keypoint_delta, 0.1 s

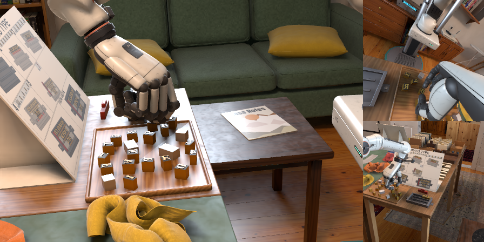R -103 426 965, -8 100 4, 95 9 -31, 9, tips 25 44 155, 25 89 157, 9 61 105, -14 57 94, -31 56 84. Camera 474, -2 40 91, 100 5 0

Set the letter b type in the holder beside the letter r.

R504509482495499500503500495t500500500i500500500m500500500r500500500l500500500
